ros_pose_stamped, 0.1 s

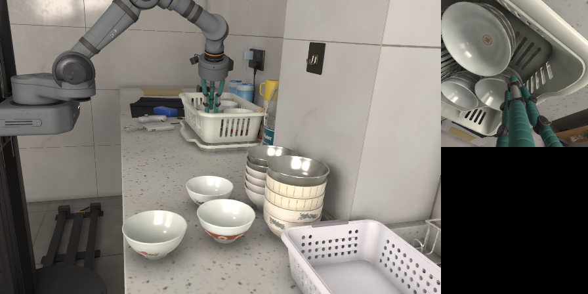R 615 47 132, 9 37 -93, -20 -90 -38, 21. Camera 301 -1156 394, 27 91 -31, 96 -27 5
pose: {position: {x: 0.6151, y: 0.0474, z: 0.1318}, orientation: {x: -0.976, y: 0.107, z: -0.023, w: 0.190}}
gripper: {position: 0.0213}

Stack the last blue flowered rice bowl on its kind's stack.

pose: {position: {x: 0.6107, y: 0.0331, z: 0.1601}, orientation: {x: -0.975, y: 0.113, z: -0.024, w: 0.190}}
